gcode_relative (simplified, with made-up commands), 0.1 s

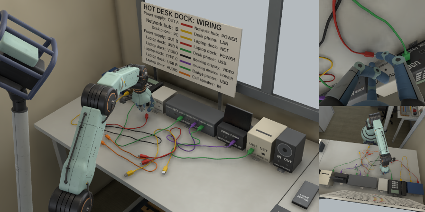R 592 222 42, 20 11 -97, 84 49 23, 29, tips 0 29 102, 17 10 147, -17 10 146. Base. Camera -495 -911 1179, 59 56 -58, 65 -75 -7

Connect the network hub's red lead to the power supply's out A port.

G91 G1 X1.2 Y-1.8 Z-0.1 A-0.1 B0.0 C4.2 S28.9
